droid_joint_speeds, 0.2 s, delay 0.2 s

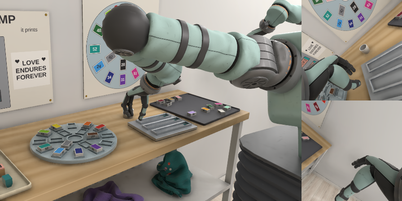R joints 84 91 -51 124 -130 91 -148, 506 -268 1009, 0 0 -100, 100 0 0, 81, tips 13 -10 103, 18 89 104, 3 90 105. L joints 67 104 -73 144 62 -80 124, 420 342 856, 4 1 -100, -92 -39 -4, 25, tips 12 -21 105, 17 -58 106, 3 -58 105. Torso joints 166. Base. Camera -345 805 1199, 79 -53 -31, -55 -84 5

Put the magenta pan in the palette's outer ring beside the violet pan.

[0.00, 0.01, 0.01, 0.00, 0.01, 0.00, -0.01, 0.00, 0.000, 0.000, 0.000, 0.000, 0.000, 0.000, 0.000, 0.000, 0.000, -0.86, -1.31, 1.42, 0.00, 0.52, -1.50, -0.11, 0.70, 0.000, 0.000, 0.000, 0.000, 0.000, 0.000, 0.000, 0.000, 0.000, -0.003, 0.000, 0.000, 0.00]
